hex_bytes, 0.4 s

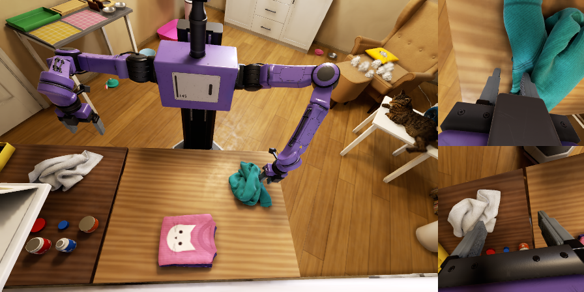R -449 639 478, 0 100 0, 100 0 0, 94. L 302 851 394, -21 98 -1, -98 -21 -2, 39. Base. Camera 883, 8 82 56, 100 -10 0

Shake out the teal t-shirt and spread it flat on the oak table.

8008008008008008000007F77FD8767FE7EB7E095C800800800
